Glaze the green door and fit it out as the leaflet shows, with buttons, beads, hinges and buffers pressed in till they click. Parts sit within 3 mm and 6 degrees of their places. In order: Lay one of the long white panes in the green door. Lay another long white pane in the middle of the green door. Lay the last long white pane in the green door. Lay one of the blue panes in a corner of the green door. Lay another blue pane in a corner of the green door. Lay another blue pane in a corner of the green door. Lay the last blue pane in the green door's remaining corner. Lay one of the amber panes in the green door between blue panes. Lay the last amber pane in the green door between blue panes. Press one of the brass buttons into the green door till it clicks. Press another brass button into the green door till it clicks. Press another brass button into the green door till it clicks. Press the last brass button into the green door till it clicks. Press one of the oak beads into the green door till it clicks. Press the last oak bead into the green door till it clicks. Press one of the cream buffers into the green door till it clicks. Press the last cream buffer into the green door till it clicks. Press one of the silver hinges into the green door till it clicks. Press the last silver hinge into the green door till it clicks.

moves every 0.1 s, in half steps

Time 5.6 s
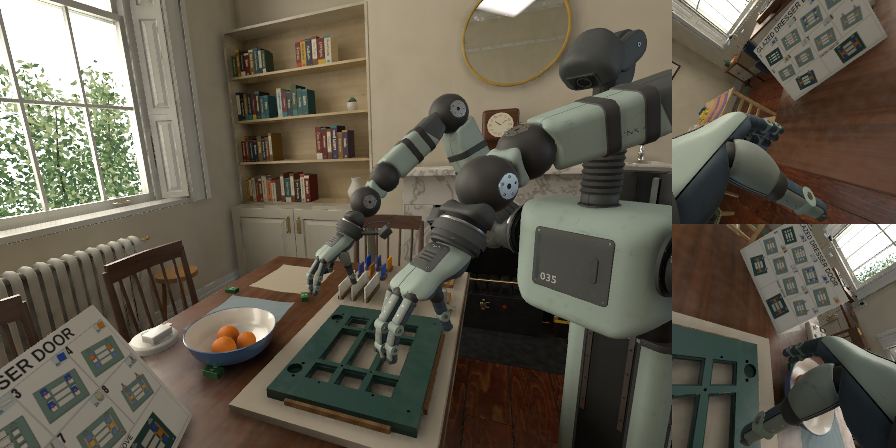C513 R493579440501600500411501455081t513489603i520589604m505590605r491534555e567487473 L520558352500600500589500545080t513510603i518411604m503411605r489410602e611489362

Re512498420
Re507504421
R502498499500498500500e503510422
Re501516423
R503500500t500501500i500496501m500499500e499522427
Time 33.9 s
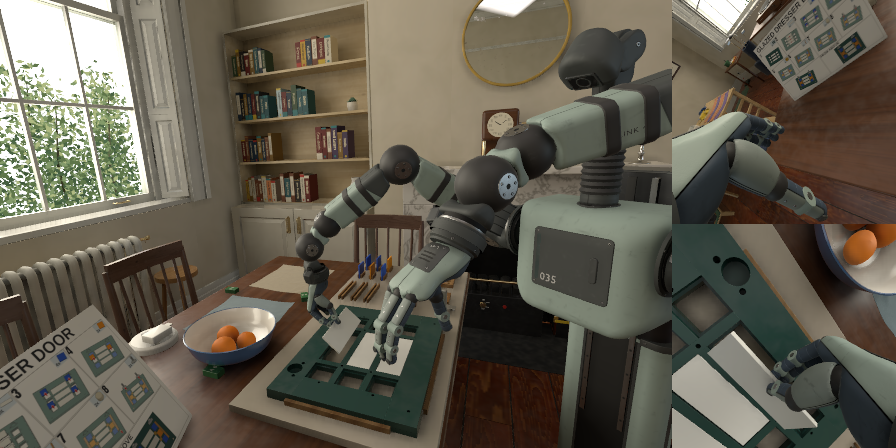C513 R492611457568569476438572531000t512534604i520545605m505545605r492535547e535515460 L520558352500600500589500545080t513510603i518411604m503411605r489410602e612489362

R503502493
hold
hold
R502510499502500503500
R500520497505500504500
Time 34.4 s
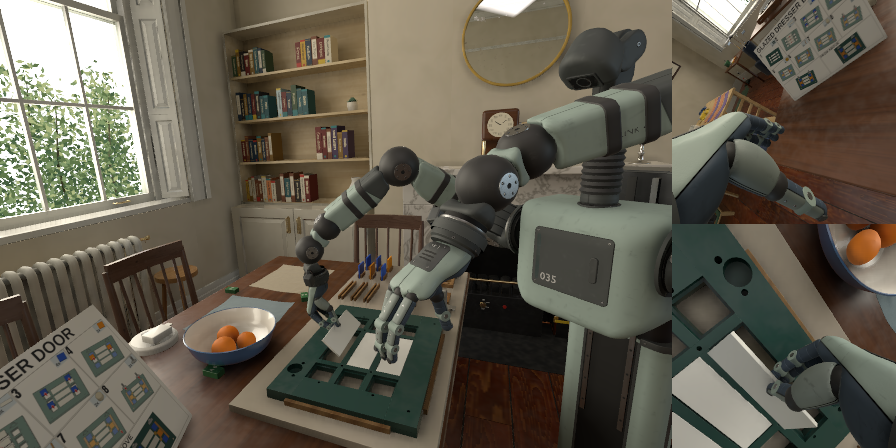C513 R492613457568570477437571531000t512534604i520545605m505545605r492535547e534516460 L520558352500600500589501545080t513510603i518411604m503411605r489410602e612489362

R502520496
R502512496
R501506494
R501504494t505532481i496483491m498483489r500501500
R503506498495500504500t502512496i499494498m499494497r500501500
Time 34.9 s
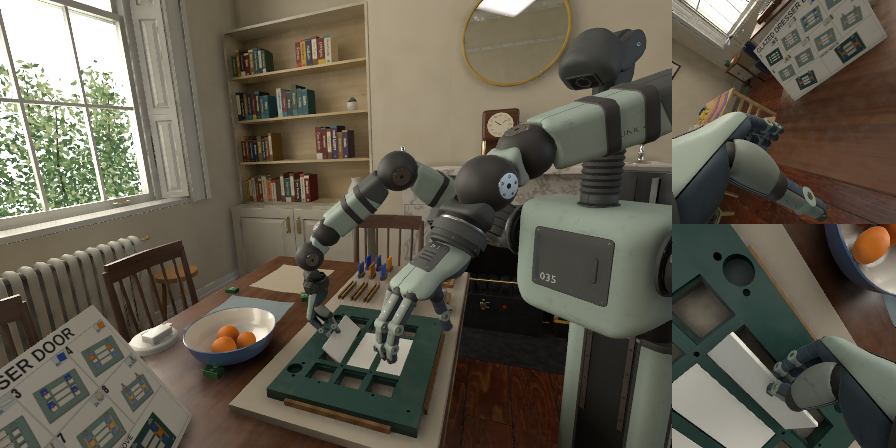C513 R492616456568570478437571532000t512534604i520545605m505545605r492536547e533518458 L520558352500600500589500545080t513510603i518411604m503411605r489410602e612489362

R506508501491500504500t500499500i500501500m500501500r500499500
R507504503492500503500r500499500
R506502501i500501500
Rt500500499i500501500m500500499
R503496500t500498500i500503500m500503500
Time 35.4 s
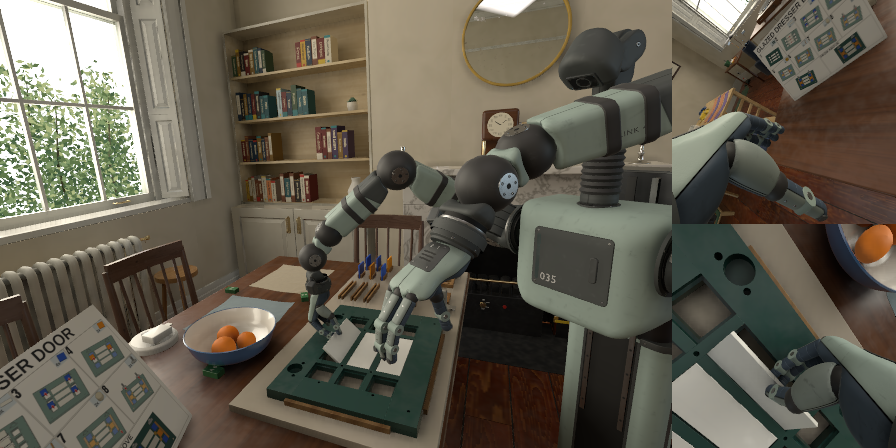C513 R492618456566571475435571529003t512531604i520547606m505547605r492535547e533518460 L520558352500600500589500545080t513510603i518411604m503411605r489410602e612489362

R501488502501500502500t500495500i500506499m500506500r500499502
R498482501501500504500t500494500m500506500r500499504
R495492504504500512500t500496501i500503500m500503500r500499506e508494480
R492508506507500520500r500500506
R485518506509500526500m500499500
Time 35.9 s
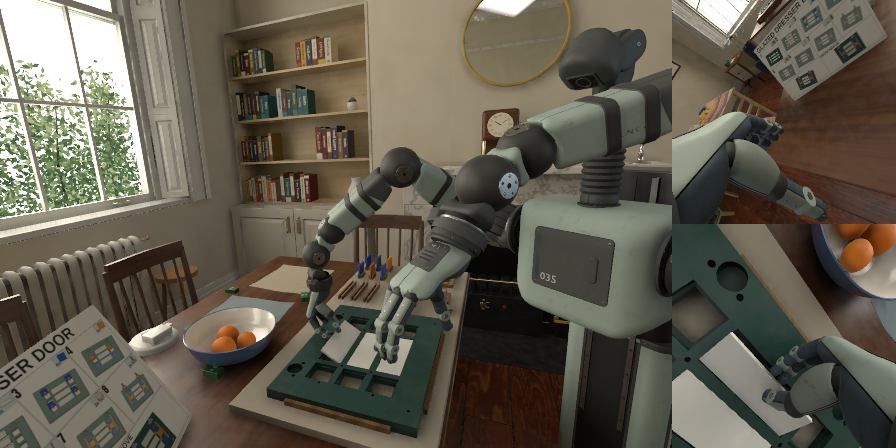C513 R490618457558578477429563531015t512526605i520553605m506553605r492534553e535516457 L520558352500600500589501545080t513510603i518411604m503411605r489410602e612489362

R483518507510500527500t501501500i500499500r500500503
R498512501508500521500
R514504495504500516500
R518498494503500510500
R513496498
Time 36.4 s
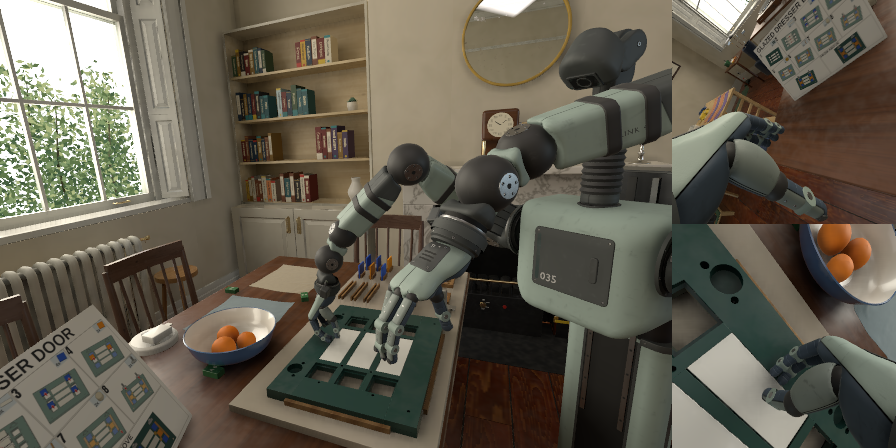C513 R490620457546587482420549534013t513526605i520552605m505552605r492534555e538514450 L520558352500600500589500545080t513510603i518411604m503411605r489410602e612489362

R500494500502500503500
R490492503502500506500
R492492503
hold
hold
hold
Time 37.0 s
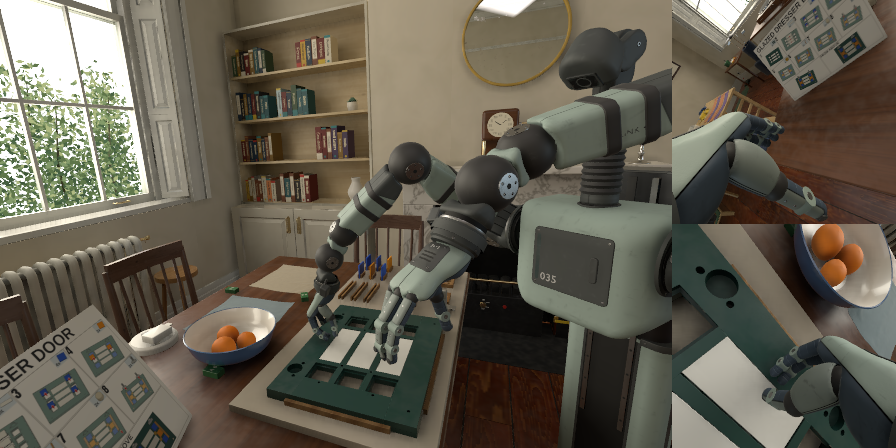C513 R488619458543588482419547535013t513526605i520552605m506552605r492534555e538513449 L520558352500600500589500545080t513510603i518411604m503411605r489410602e612489362

R507482513501500502500t500498500i500502500m500502500
R514466529502500503500
R528466559503500508500t500498500i500502500
R539476585503500510500
R545484601505500511500
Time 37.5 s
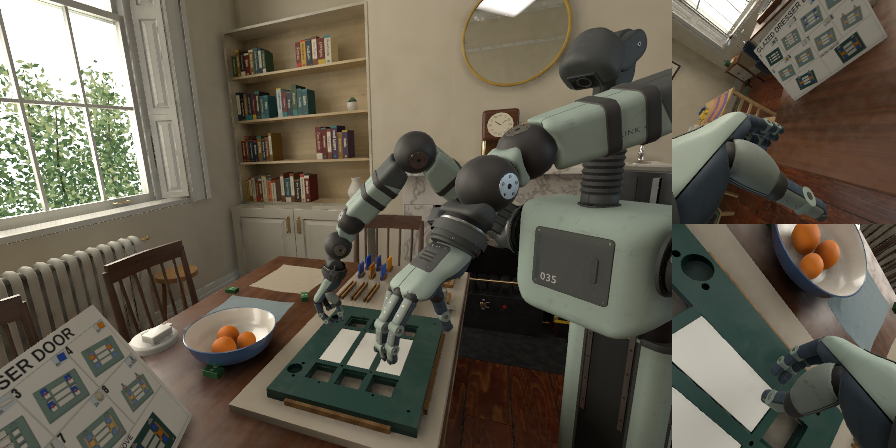C513 R493613469539591484417542536017t513524605i520554605m506554605r492534555e542507453 L520558352500600500589500545080t513510603i518411604m503411605r489410602e612489362

R544486602505500511500
R545488603505500511500
R545488603504500509500
R545488603504500509500
R545488601505500511500
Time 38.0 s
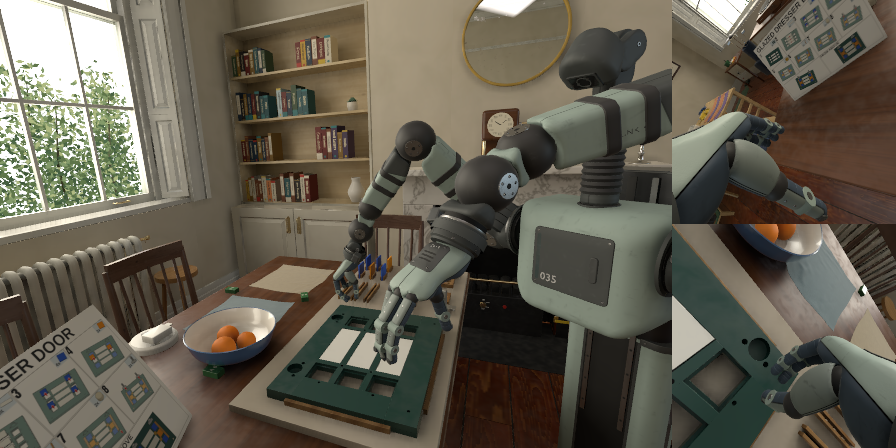C513 R505611497530594488413533537017t513524605i520554605m506554605r492534555e545501466 L520558352500600500589500545080t513510603i518411604m503411605r489410602e612489362

R545490601505500511500
R544490602505500511500
R545492603505500511500e510500569
R545492603505500511500e513504572
R545494603505500511500e516506577
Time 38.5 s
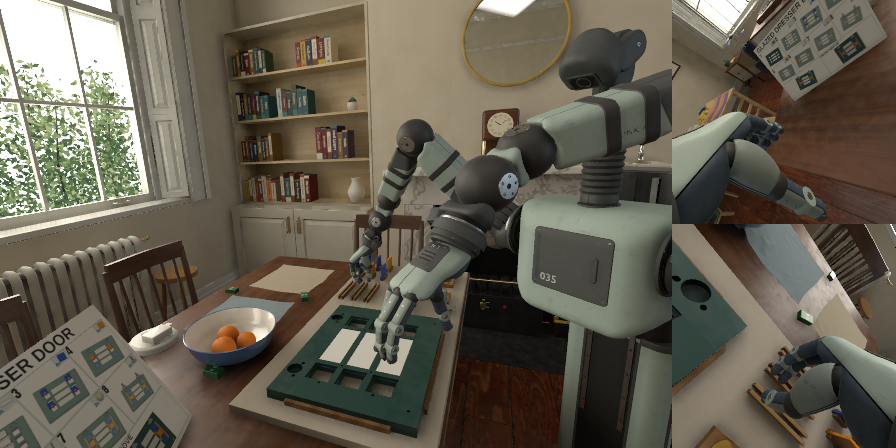C513 R516609524521598492410522538017t513524605i520554605m506554605r492534555e549500485 L520558352500600500589500545080t513510603i518411604m503411605r489410602e611489362

R544496602505500511500e518512576
R545498601504500509500e506524567
R545498601505500511500e494536561
R544498602505500511500e493544562
R542498600504500512500e498550566
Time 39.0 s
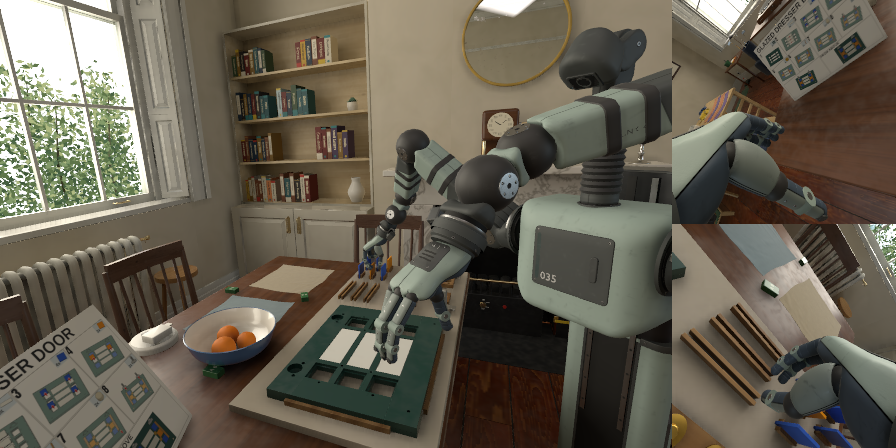C513 R527609551511599496409512539017t513524605i520554605m506554605r492534555e551507503 L520558352500600500589500545080t513510603i518411604m503411605r489410602e611489362

R544502599504500512500e509550570
R542508593505500511500e510556569
R533514573504500509500e508552556
R522518548e505544541
R511512522502500503500e502524520
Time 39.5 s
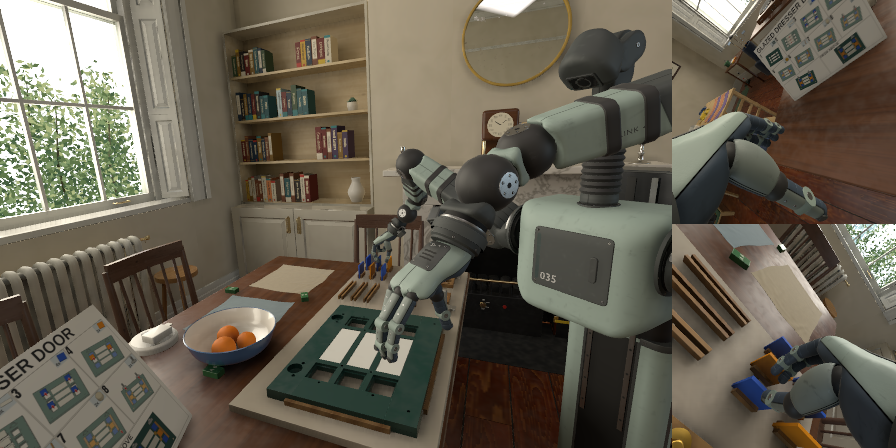C513 R536611571503600499408503539017t513524605i520554605m506554605r492534555e553520518 L520558352500600499589501545080t513510603i518411604m503411605r489410602e611490362

Re500510507
hold
hold
R504506499
R504516499501502502500
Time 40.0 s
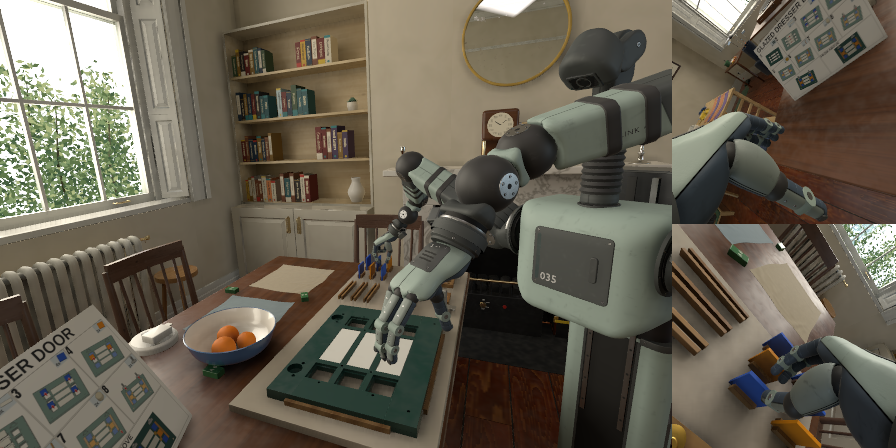C513 R536613573502600500408502539017t513524605i520554605m506554605r492534555e553521519 L520558352500600500589500545080t513510603i518411604m503411605r489410602e611490362

R504520499
R504520499500502503500t500502500i500498500m500498500
R503512498t500506500i500495500m500495500
R502506499i500495500
Rt500505500i500494500m500495500
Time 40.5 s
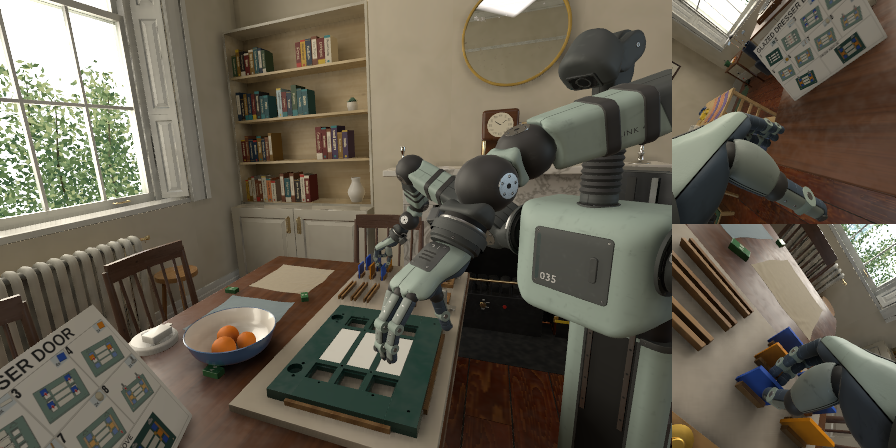C513 R537617573501600500408501540010t513528605i520551605m506550605r492534555e553523521 L520558352500600500589501545080t513510603i518411604m503411605r489410602e611490362

Rt500505500i500494500m500495500
Rt500505500i500494500m500495500
Rt500505500i500494500m500495500
Rt501509497i499495498m499496498
Rt503526487i496487494m499489493r500500498
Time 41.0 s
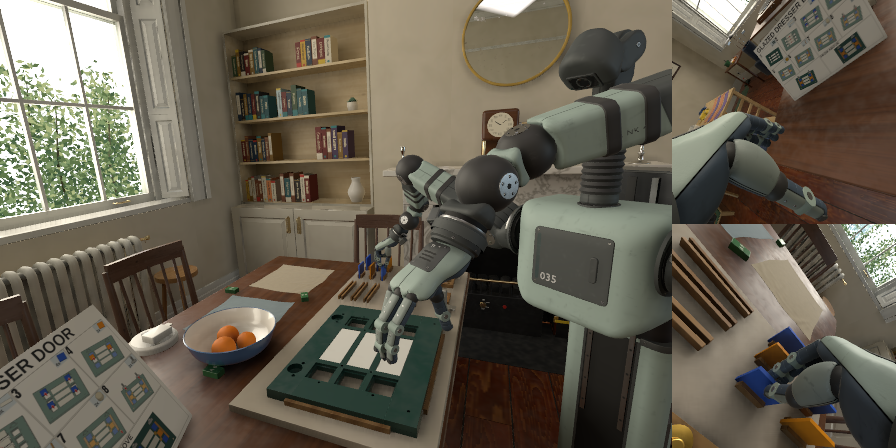C513 R537617573501600500408501540001t513531605i521545606m506546606r492534555e553524521 L520558352500600500589500545080t513510603i518411604m503411605r489410602e611490362

Rt506540473i494481488m498482487
Rt507542469i494478487m498480486r500500497
Ri494476486m497479486
Rr500500498e507494503
R504498499m498478486r500500498e514488505
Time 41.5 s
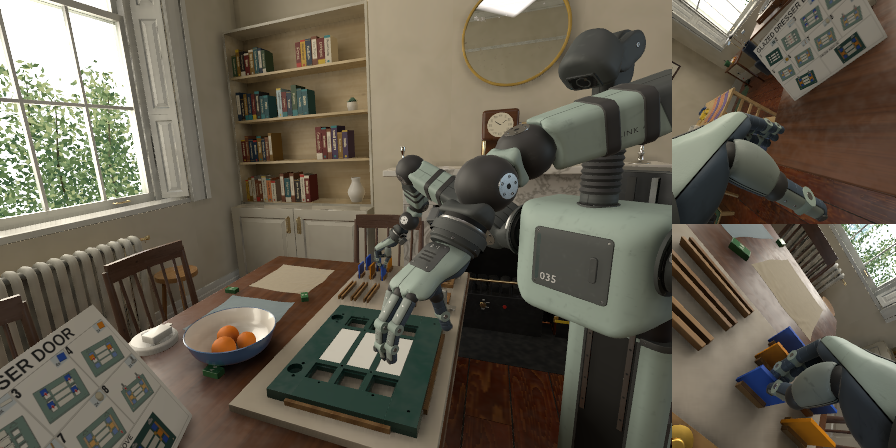C513 R536618573501600500408501540000t512535604i520545606m505546605r492534552e554523521 L520558352500600500589500545080t513510603i518411604m503411605r489410602e611490362

Rr500500498e519486506
R504488499
R502466496500500497500m498478485r500500498e508474487
R498452480500500493500
R494456440497500490500
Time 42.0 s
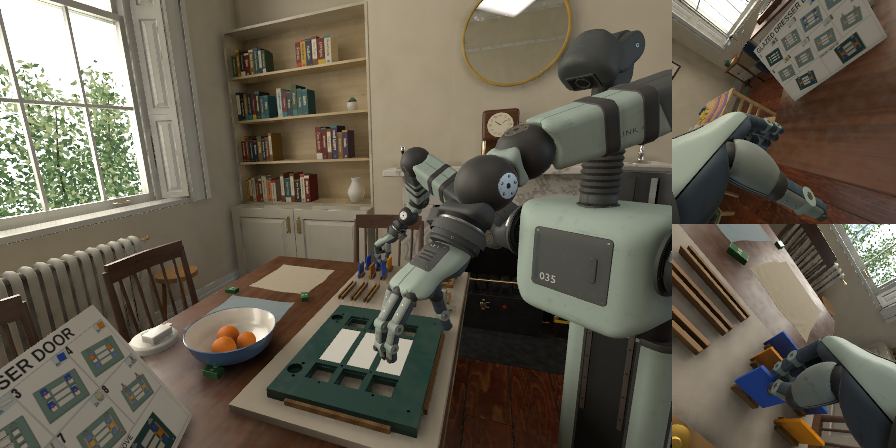C513 R536612572503600500408503540000t512535604i520545606m505546605r492534549e556517519 L520558352500600499589501545080t513510603i518411604m503411605r489410602e611490362

R488468408496500488500r500501498
R485482393497500485500
R484490388496500484500
R485494387496500484500
R485494387494500485500r500501499
